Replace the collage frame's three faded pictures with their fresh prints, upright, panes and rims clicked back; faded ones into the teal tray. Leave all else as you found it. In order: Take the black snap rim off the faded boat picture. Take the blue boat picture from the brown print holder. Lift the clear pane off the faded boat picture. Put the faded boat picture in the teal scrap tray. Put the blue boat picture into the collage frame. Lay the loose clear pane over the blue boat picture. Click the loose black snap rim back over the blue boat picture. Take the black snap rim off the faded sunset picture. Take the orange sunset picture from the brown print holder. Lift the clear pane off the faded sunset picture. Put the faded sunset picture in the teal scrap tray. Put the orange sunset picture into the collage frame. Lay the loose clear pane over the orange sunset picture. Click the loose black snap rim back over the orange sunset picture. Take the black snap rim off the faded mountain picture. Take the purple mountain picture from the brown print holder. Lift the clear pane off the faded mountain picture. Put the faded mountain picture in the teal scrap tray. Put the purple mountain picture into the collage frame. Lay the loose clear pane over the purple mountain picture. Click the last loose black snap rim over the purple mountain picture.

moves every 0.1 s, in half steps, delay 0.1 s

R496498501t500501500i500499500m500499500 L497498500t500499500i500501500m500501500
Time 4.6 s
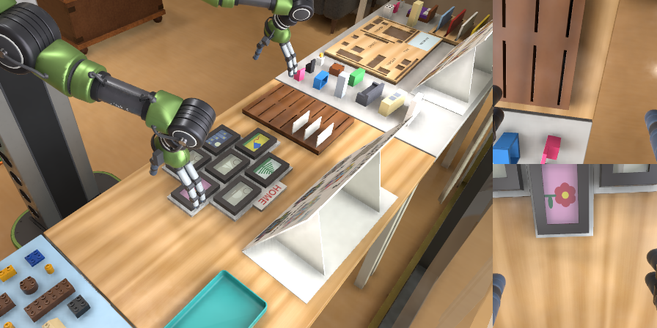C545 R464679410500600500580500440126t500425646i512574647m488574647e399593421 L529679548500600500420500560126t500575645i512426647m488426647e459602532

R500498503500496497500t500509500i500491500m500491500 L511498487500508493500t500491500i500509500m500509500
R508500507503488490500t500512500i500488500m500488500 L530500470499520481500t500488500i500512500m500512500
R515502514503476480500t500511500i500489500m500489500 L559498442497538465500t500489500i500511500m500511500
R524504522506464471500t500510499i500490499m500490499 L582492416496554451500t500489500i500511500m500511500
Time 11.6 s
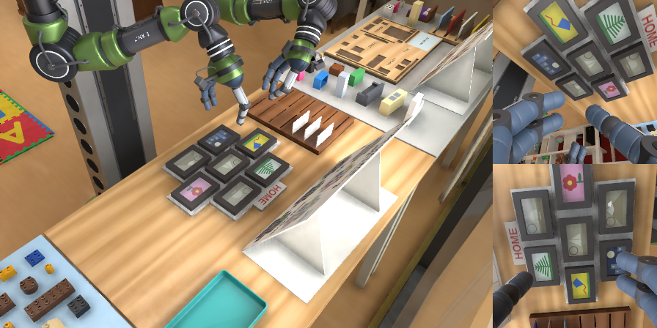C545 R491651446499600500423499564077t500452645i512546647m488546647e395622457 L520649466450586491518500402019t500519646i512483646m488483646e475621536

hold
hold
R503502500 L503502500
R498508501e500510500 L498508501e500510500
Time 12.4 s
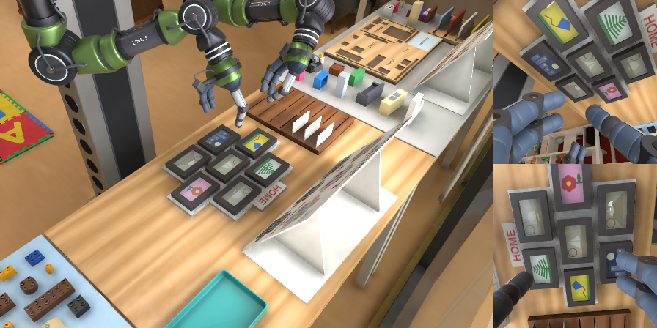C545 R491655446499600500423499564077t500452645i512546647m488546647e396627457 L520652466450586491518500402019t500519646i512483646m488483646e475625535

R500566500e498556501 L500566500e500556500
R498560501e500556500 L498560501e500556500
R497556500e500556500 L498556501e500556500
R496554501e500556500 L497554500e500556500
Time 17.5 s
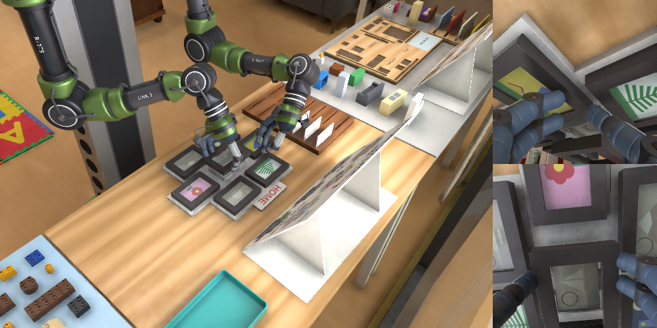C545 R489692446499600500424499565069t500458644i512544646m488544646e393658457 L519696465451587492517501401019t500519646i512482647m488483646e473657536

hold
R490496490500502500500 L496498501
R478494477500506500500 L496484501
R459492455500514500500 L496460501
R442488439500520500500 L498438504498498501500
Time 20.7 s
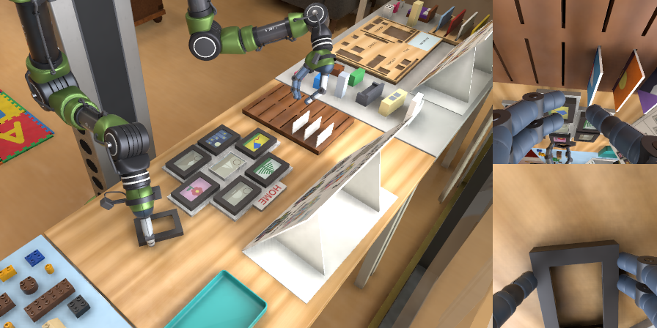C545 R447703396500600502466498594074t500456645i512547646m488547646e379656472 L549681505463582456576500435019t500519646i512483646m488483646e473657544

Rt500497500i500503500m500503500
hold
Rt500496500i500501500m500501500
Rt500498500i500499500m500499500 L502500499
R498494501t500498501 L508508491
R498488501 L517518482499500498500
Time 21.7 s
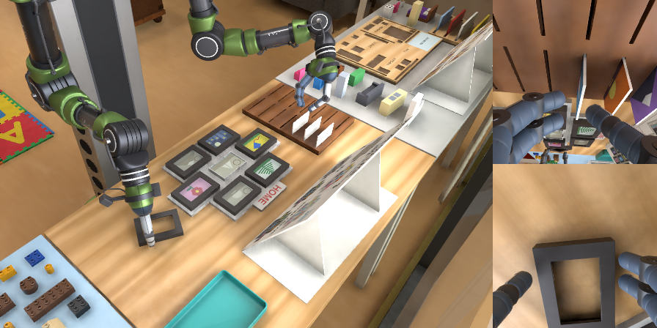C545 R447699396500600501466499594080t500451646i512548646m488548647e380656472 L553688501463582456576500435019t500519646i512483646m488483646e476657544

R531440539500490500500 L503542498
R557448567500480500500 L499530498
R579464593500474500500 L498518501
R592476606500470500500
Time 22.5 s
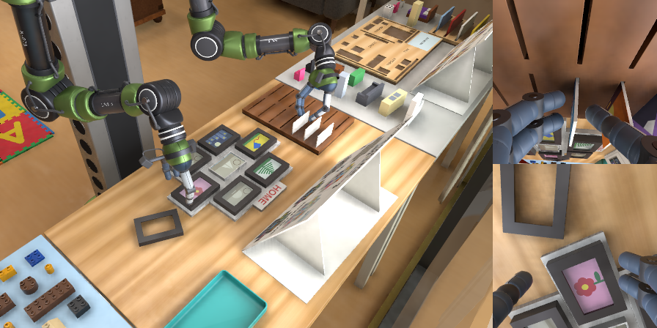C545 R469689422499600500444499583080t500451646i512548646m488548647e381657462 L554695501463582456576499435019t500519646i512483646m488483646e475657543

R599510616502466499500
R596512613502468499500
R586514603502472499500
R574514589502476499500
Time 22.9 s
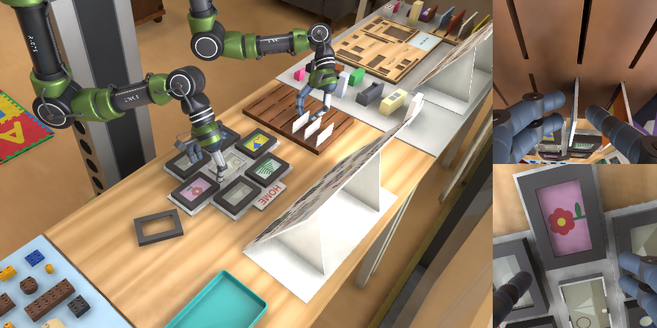C545 R484690440499600500430499572080t500451646i512548646m488548647e390658457 L554695501463582456576499435019t500519646i512483646m488483646e475657543

R556512568502482499500
R540508550502486499500
hold
R511500514
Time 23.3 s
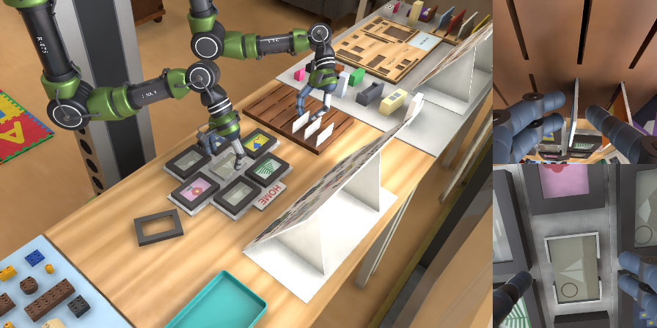C545 R492692449499600500424499565080t500451646i512548646m488548647e396658457 L554695501463582456576499435019t500519646i512483646m488483646e475657543

hold
hold
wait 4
R496500498
hold
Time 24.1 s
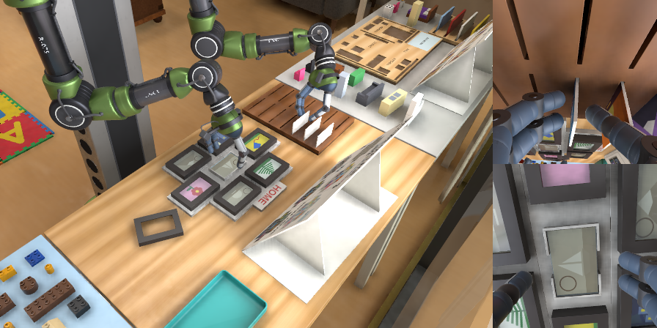C545 R493692450499600501424499565080t500451646i512548646m488548647e396658457 L554695501463582456576499435019t500519646i512483646m488483646e475657543

hold
hold
hold
R500510500t500505500i500495500m500495500 Lt500495500i500505500m500504500
R500522500
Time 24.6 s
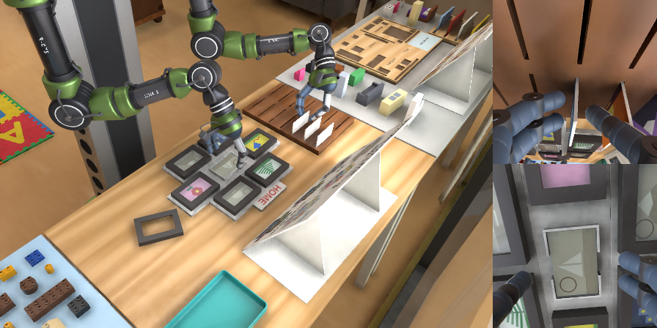C545 R493692450499600501424499565078t500452646i512547646m488547647e396658457 L554695501463582456576499435018t500518646i512483646m488483646e475657543

R498530501i500495500m500495500 Lt500495500m500505500
R497530500t500505500i500495500m500495500 Lt500495500i500505500m500505500
R497524500i500497500m500497500 Lt500495500i500505500m500505500
R497518500t500517497i500487499m500487499 Lt500495500i500505500m500505500
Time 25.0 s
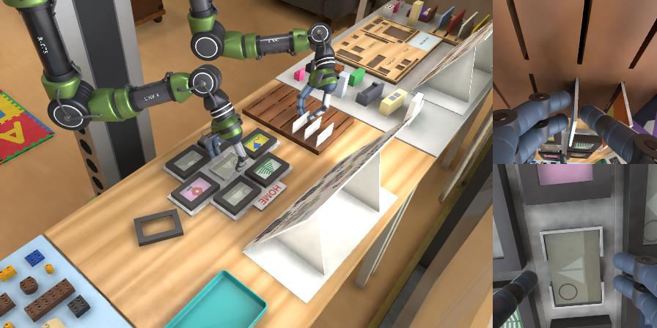C545 R493697450499600501424499565066t500458646i512541646m488541646e395658457 L554695501463582456576499435005t500511646i512489647m488489647e475657543

R498512501t500506499i500495500m500495500 Lt500495500i500505500m500505500
R498506501t500498500i500499500m500499500 Lt500495500i500505500m500505500
Rm500504500 Lt500493497i500505498m500505498
Ri500503500 Lt500479488i500516492m500516492
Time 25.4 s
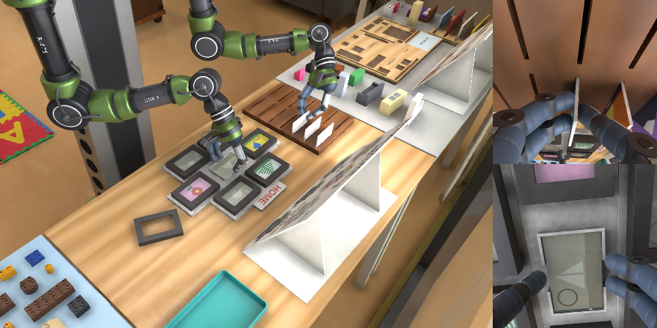C545 R493698450499600501424499565058t500462645i512537646m488537646e395658457 L554695501463582456576499435000t500508646i512492647m488492647e475657543

Rm500502500 Lt500468476i500526484m500526484
Lt500465473i500529482m500529482
Rt500509500m500491500 Li500530482m500530482
Rt500516500m500483500 Lt500467475
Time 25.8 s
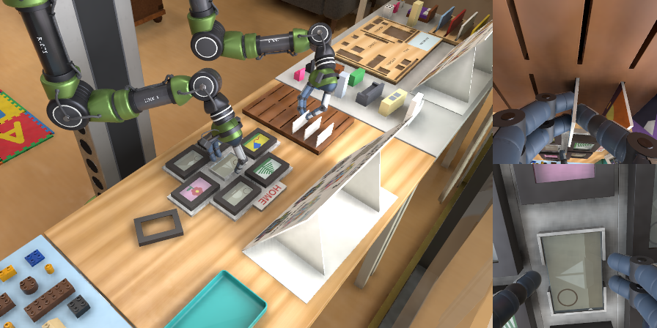C545 R493698450499600501424499565060t500461645i512538646m488538646e395658457 L554695501463582456576499435000t500506644i512493646m488493646e475657543

hold
Rm500489500
Rm500494500
Rt500504500m500489499
Rt500506499m500485498
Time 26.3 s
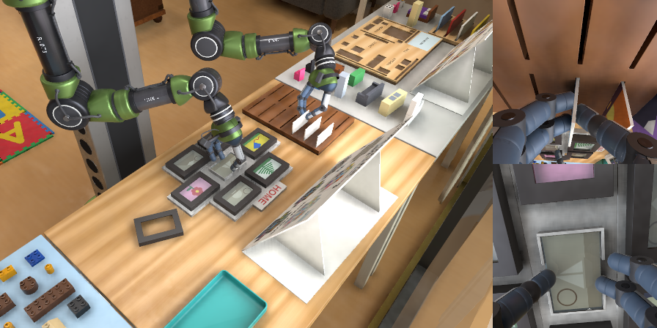C545 R493698450499600501424499565041t500474646i512538646m488526647e395658457 L554695501463582456576499435000t500506644i512493646m488493646e475657543

Rt500508499m500481496
Rt500510498m500478494
Rt500512497m500475492
Rt500515496m500474490
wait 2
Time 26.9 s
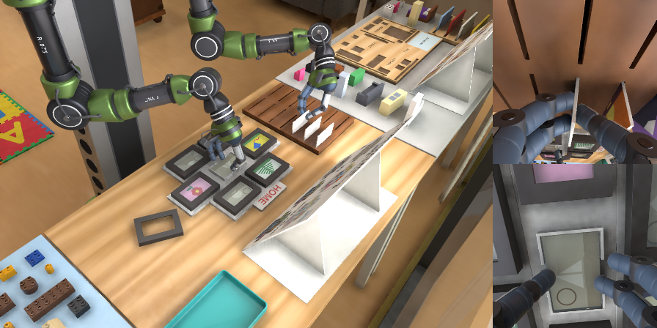C545 R493698450499600501424499565035t500476646i512538646m488517646e395658457 L554695501463582456576499435000t500506644i512493646m488493646e475657543

R496496501t500499500m500512504 L497492500
R492488503t500496500 L497484500
R492478503t500493500 L497474500
R494470499t500494499 L497466500
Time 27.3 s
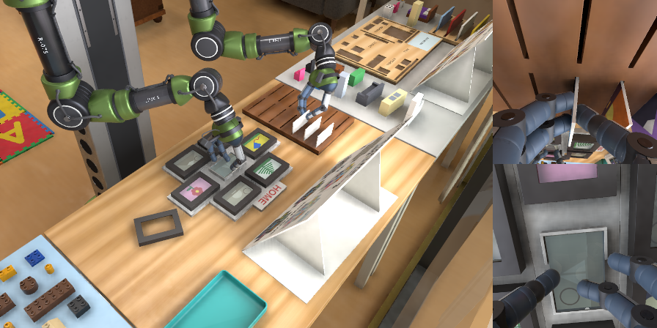C545 R493697450499600501424499565035t500476646i512538646m488516646e395658457 L554694501463582456576499435000t500506644i512493646m488493646e475657543

R495462484500502500500t500499500 L497458500
R493458460500506500500t500503500 L500450500
R487464425500512500500 L498444501
R477470392500520500500 L498440501t500468476i500530481m500530481
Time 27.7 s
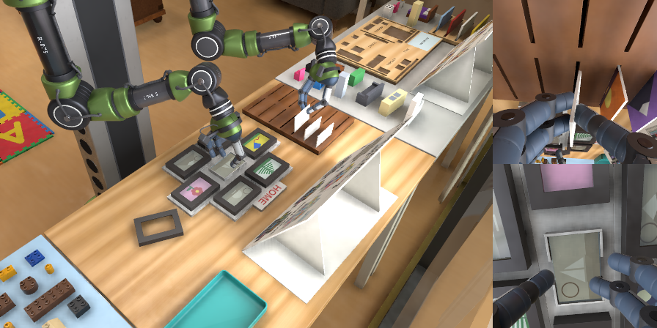C545 R492692446499600501425499566038t500474645i512538646m488521647e396658457 L554687501464582456576499435000t500506644i512493646m488493646e476657543

R472480369500524500500 L497442500
R470486355499526498500 L497448500
R471494357499526498500 L497464500
R470498360497524500500
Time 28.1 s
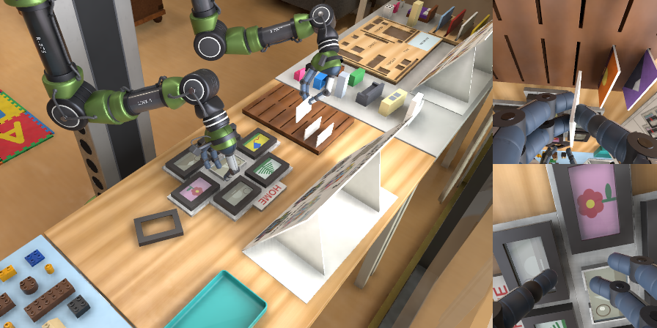C545 R489689426500600501434499575037t500476645i512538646m488521647e397658457 L554679501464582456576499435000t500506644i512493646m488493646e478657543

R473502370497522500500
R475506379497522500500
R476510391497520500500
R479516401497518500500
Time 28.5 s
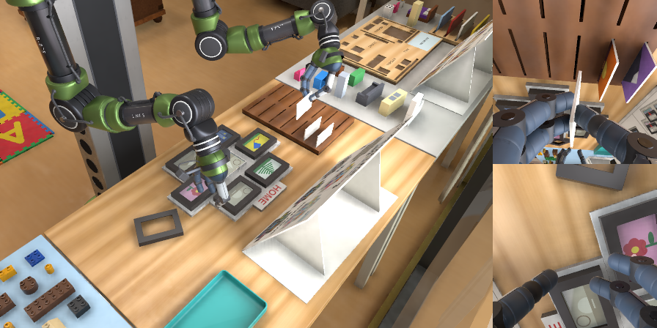C545 R485689406500600501443499582037t500476645i512538646m488521647e400658454 L554677501464582456576499435000t500506644i512493646m488493646e478657543

R479524416498516501500
R485534429498512501500
R490542453498508501500
R492548473
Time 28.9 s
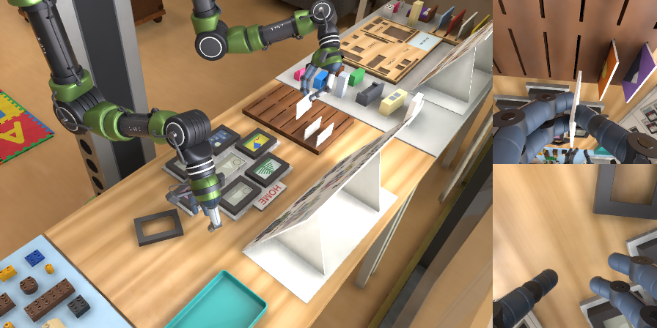C545 R482693392500600501450499587037t500476645i512538646m488521647e403658452 L554677501464582456576499435000t500506644i512493646m488493646e478657543

R494546489499502498500 Lt500468478
R496540498
R497532500
R498522501
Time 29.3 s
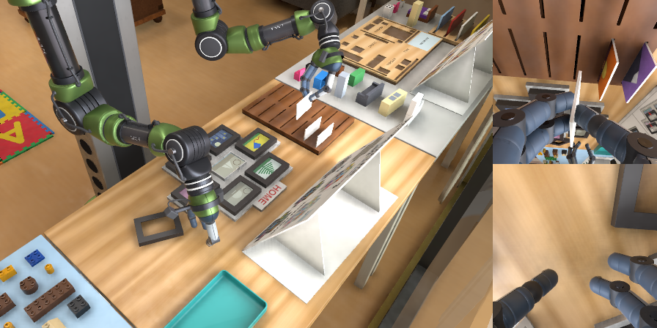C545 R482700390500600501452499587037t500476645i512538646m488521647e402658452 L554677501464582456576499435000t500506644i512493646m488493646e478657543

R497514500
hold
hold
hold
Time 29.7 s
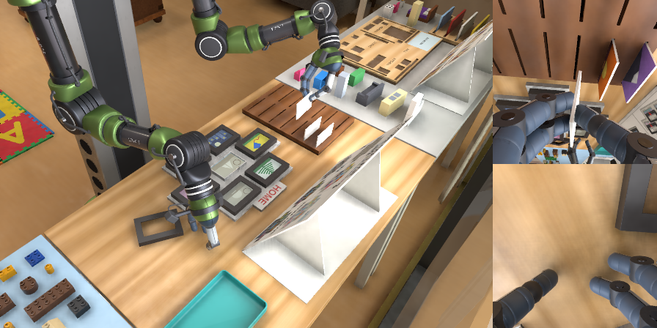C545 R482703390500600500452500588037t500476645i512538646m488521647e402658452 L554677501463582456576499435000t500506644i512493646m488493646e478657543

hold
R498494501t500488500i500496500m500514500
R498488501t500484500i500501500m500518500
R498478501
R500468500
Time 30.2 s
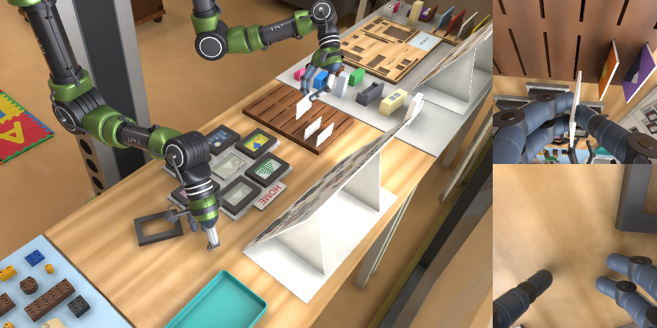C545 R482702390500600500452500588054t500464646i512537646m488533647e402658452 L554677501463582456576499435000t500506644i512493646m488493646e478657543

R501450504
R503438518500498500500m500502500
R509438553500492500500
R515448591500484500500
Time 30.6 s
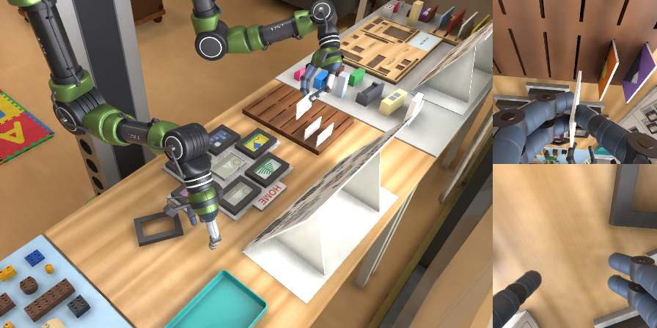C545 R482695391500600500451500587062t500460645i512539646m488538647e402658452 L554677501463582456576499435000t500506644i512493646m488493646e478657543

R522466626501478502500
R525478644501474502500 Li500531480m500531480
R526490652501474502500
R526498652501472502500
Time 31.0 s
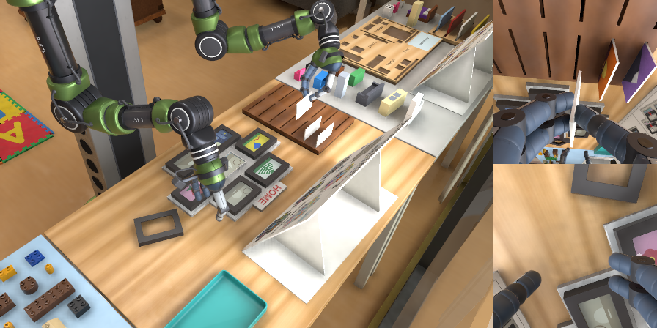C545 R486689410500600500441500581062t500460645i512539646m488539647e398658456 L554677501463582456576499435000t500506644i512493646m488493646e478657543

R526506652503474500500
R525512651503474500500
R523514638503476500500
R520514620503478500500
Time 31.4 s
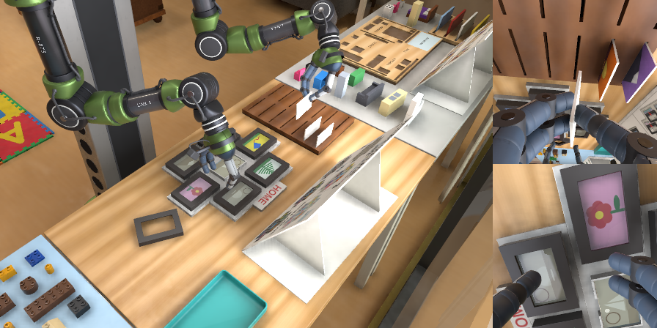C545 R490690434499600500431499572062t500460645i512539646m488539647e396658457 L554677501463582456576499435000t500506644i512493646m488493646e478657543

R515510591502484499500
R512508566502488499500
R506504538
hold
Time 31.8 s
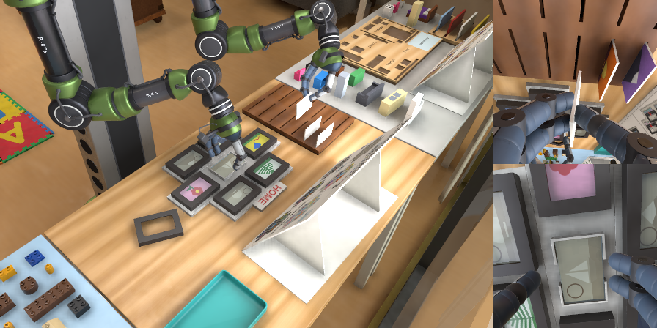C545 R492692448499600500424499565062t500460645i512539646m488539647e396658457 L554677501463582456576499435000t500506644i512493646m488493646e478657543

hold
Lt500469479
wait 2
R497510500
R497522500502500499500
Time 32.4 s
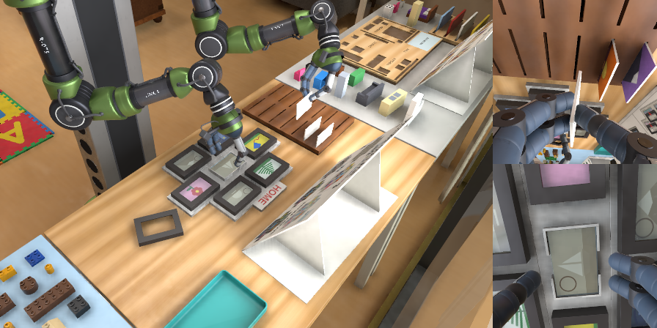C545 R493692450499600500424499565062t500460645i512539646m488539647e396658457 L554677501463582456576499435000t500506644i512493646m488493646e478657543

R497532500
R497532500
R497528500
R497520500
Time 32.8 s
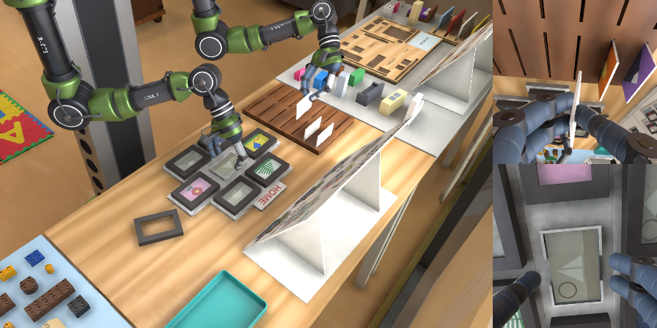C545 R493696450499600501424499565062t500460645i512539646m488539647e395658457 L554677501463582456576499435000t500506644i512493646m488493646e478657543

R497512500
hold
hold
hold
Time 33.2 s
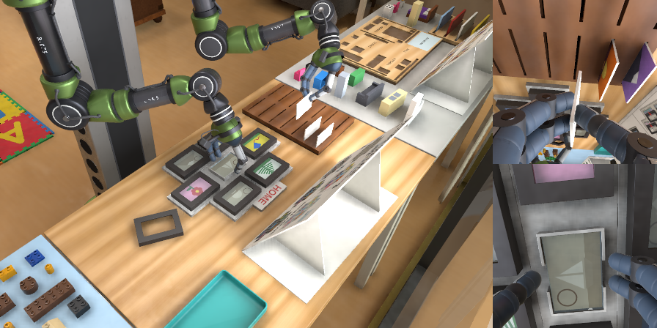C545 R493699450499600501424499565062t500460645i512539646m488539647e394658457 L554677501463582456576499435000t500506644i512493646m488493646e478657543

hold
Rt500516500m500482500
hold
hold
Rt500507499m500491499
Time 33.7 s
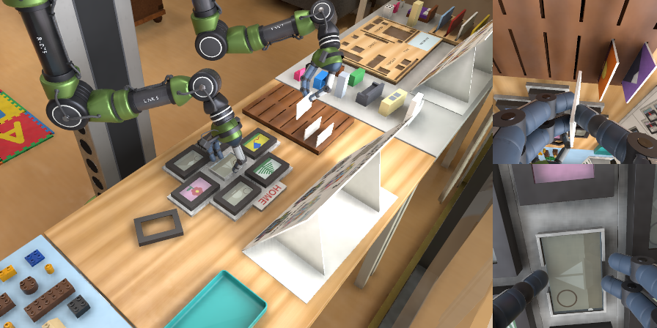C545 R493699450499600501424499565043t500472646i512539646m488526647e394658457 L554677501463582456576499435000t500506644i512493646m488493646e478657543

Rt500507499m500489498
Rt500509499m500485496
Rt500512499m500481495
Rt500513498m500477493
Rt500515496m500474491
Rt500516495
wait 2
R498498501
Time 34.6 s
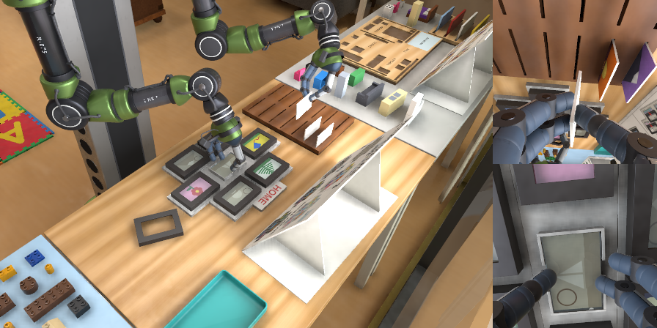C545 R493698450500600501424499565041t500474647i512539646m488526648e394658457 L554677501463582456576499435000t500506644i512493646m488493646e478657543

R498492501
R498480501 Lt500470480i500532479m500532479
R497470500
R497464500
R497466500
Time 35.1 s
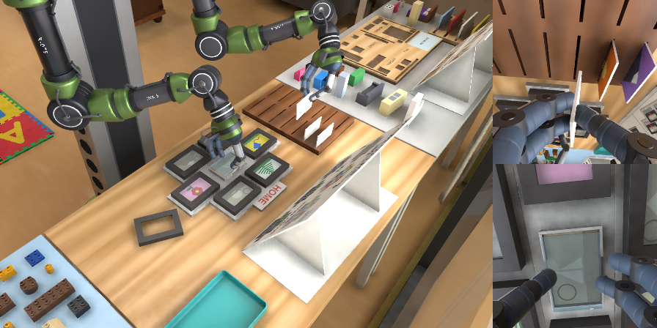C545 R493695450499600501424499565041t500474647i512539646m488526648e395658457 L554677501463582456576499435000t500506644i512493646m488493646e478657543

R498476501
hold
hold
R499496498
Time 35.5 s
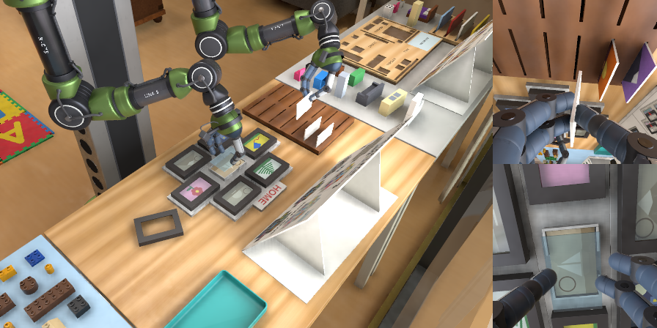C545 R493692450499600501424499565041t500474647i512539646m488526648e396658457 L554677501463582456576499435000t500506644i512493646m488493646e478657543

hold
hold
R496498488500502500500
R492496473500504500500
R488492447500510500500
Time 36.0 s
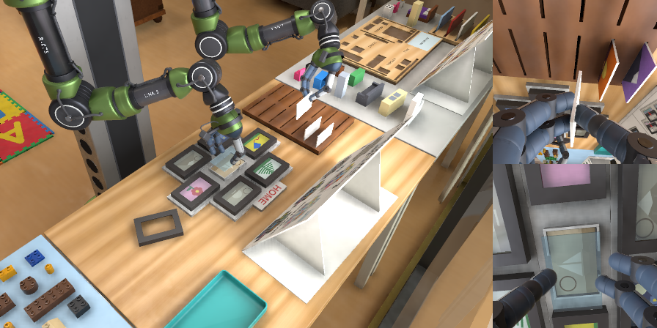C545 R492692449499600501424499565041t500474647i512539646m488526648e396658457 L554677501463582456576499435000t500506644i512493646m488493646e478657543

R483488423500514500500
R478486397500518500500
R474484378500520500500
R474486368500522500500
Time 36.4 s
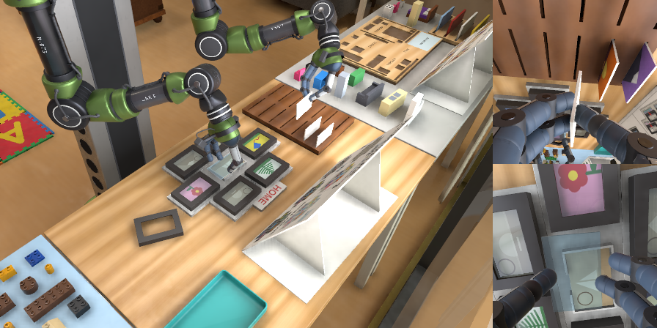C545 R490690437499600502429498571041t500474647i512539646m488526648e396658457 L554677501463582456576499435000t500506644i512493646m488493646e478657543

R472488366497524500500
R473494370497524500500
R474498378497522500500
R475504386498520501500
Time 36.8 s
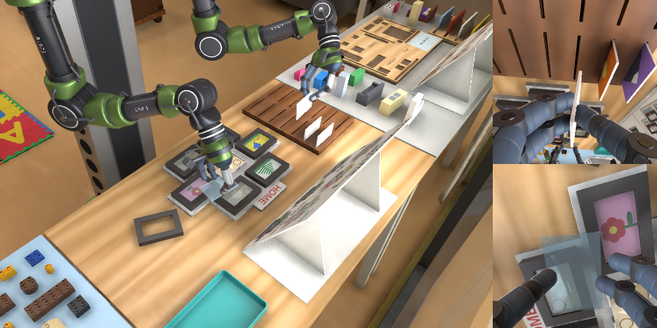C545 R487689416499600502439498579041t500474647i512539646m488526648e399658456 L554677501463582456576499435000t500506644i512493646m488493646e478657543

R477508395500518500500
R478514404498516501500
R481520414497516500500
R486528431497512500500
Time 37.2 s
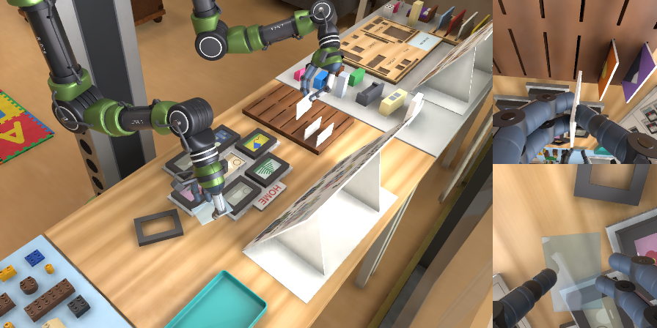C545 R484690399499600502447498585041t500474647i512539646m488526648e402658453 L554677501464582456576499435000t500506644i512493646m488493646e478657543

R488538447499510498500
R492544466
R494546482
R497542492
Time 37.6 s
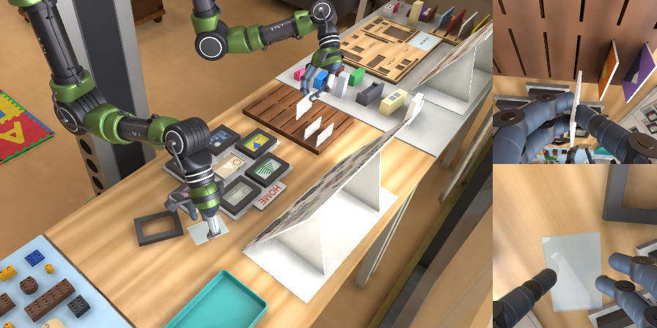C545 R482696391500600502451498587041t500474647i512539646m488526648e403658452 L554677501464582456576499435000t500506644i512493646m488493646e478657543

R496536498
R497526500 Lt500470481i500532478m500532478
R498520501
R498512501
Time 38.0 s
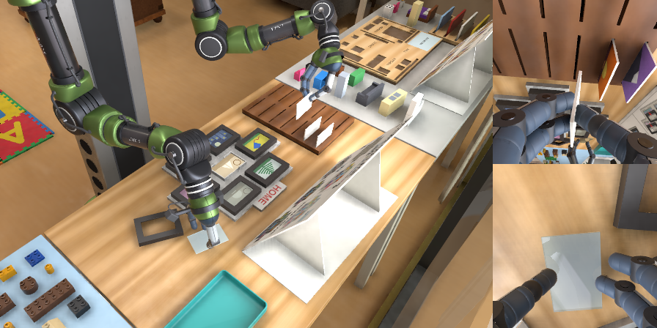C545 R482702390500600501451499587041t500474647i512539646m488526648e402658452 L554677501463582456576499435000t500506644i512493646m488493646e478657543

hold
hold
hold
Rt500501499m500497499
Rt500501500m500500501
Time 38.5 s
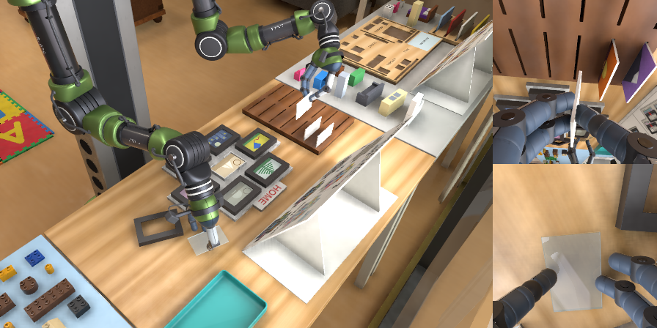C545 R482703390500600501451499587041t500474646i512539646m488526648e402658452 L554677501463582456576499435000t500506644i512494646m488493646e478657543

R498496501t500498500i500502500m500502500
R497490500t500497500i500503500m500503500
R497480500t500495500i500505500m500505500
R498468501t500487499i500509500m500511499
R499450506t500487499i500509500m500512499
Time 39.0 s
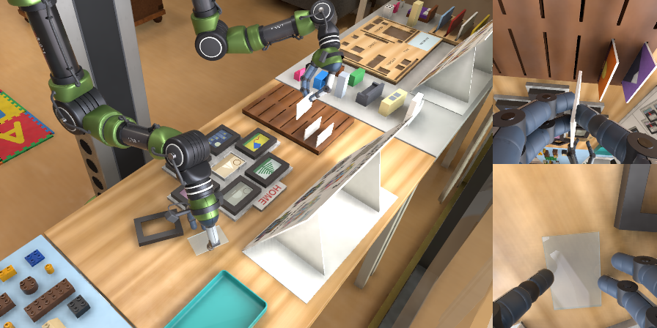C545 R482701390500600501451499587052t500469647i512544646m488531648e402658452 L554677501463582456576499435000t500506644i512494646m488493646e478657543

R502436516500498500500t500491499i500505500m500509499
R508436551500492500500i500499500m500504499
R517446590500484500500i500496500
R520464624501478502500i500494500
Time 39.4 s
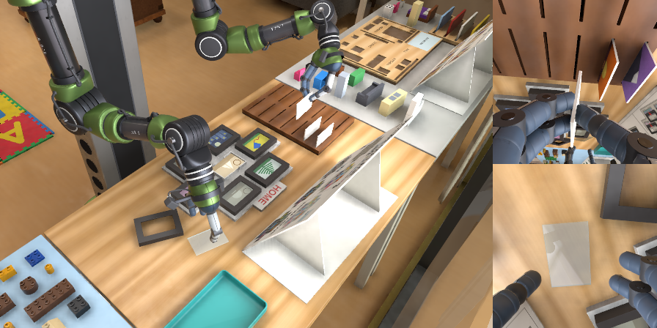C545 R483691396500600501448499586067t500460646i512547646m488539647e402658453 L554677501463582456576499435000t500506644i512494646m488493646e478657543

R525478644501474502500i500493500
R525488651501474502500i500494500
R526498655500474500500
R527504654500474500500
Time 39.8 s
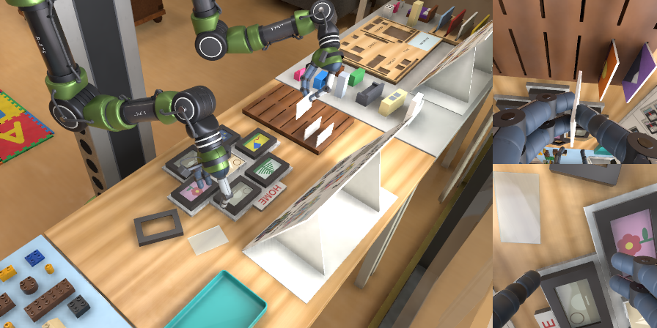C545 R487689419499600500437499578063t500460646i512540646m488539647e398658456 L554677501463582456576499435000t500506644i512494646m488493646e478657543

R525512651502474499500
R523514638503476500500i500499500
R520514620503478500500
R515510591503482500500
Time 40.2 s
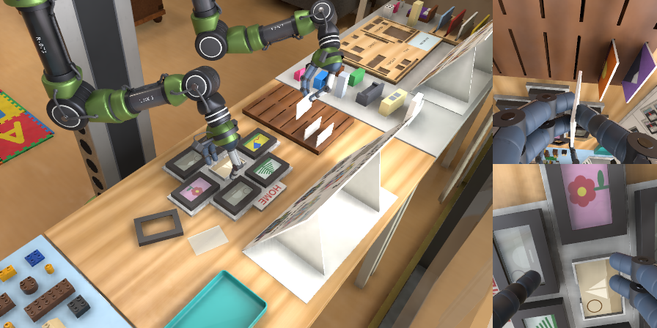C545 R491691441499600500427499569063t500460646i512540646m488539647e396658457 L554677501463582456576499435000t500506644i512494646m488493646e478657543

R511508564502488499500
R506504538
hold
hold
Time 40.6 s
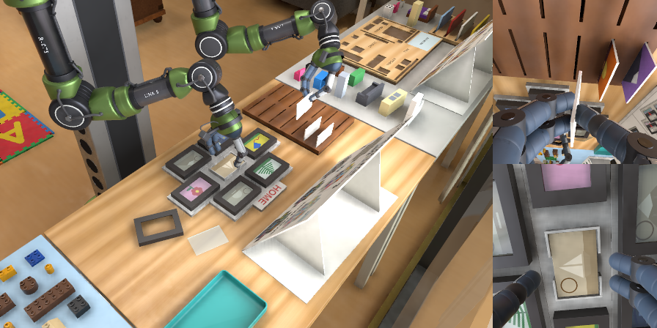C545 R492692450499600501424499565063t500460646i512539646m488539647e396658457 L554677501463582456576499435000t500506644i512494646m488493646e478657543

hold
hold
R499512498
R499526498
R496534498
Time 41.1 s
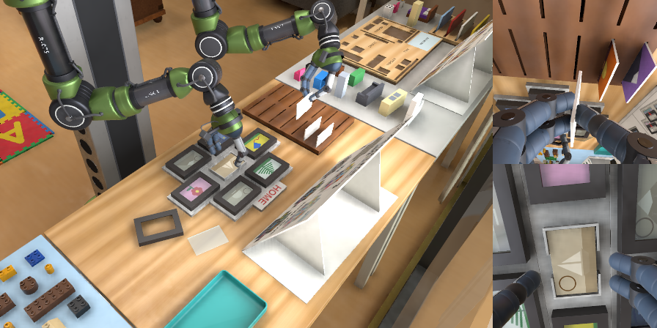C545 R493693450499600501424499565063t500460646i512539646m488539647e396658457 L554677501463582456576499435000t500506644i512494646m488493646e478657543

R496536498
R497530500
R497522500
hold
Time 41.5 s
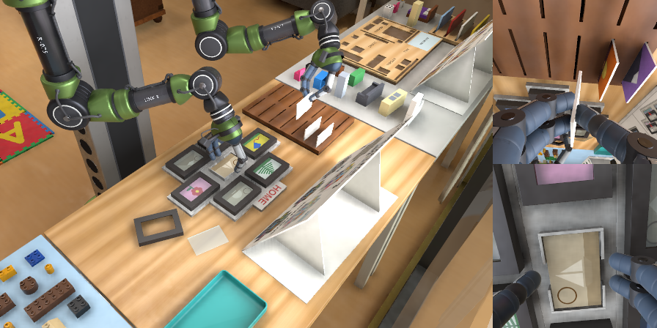C545 R493698450499600501424499565063t500460646i512539646m488539647e395658457 L554677501463582456576499435000t500506644i512494646m488493646e478657543

R497506500
hold
hold
hold
Rt500510500m500492500
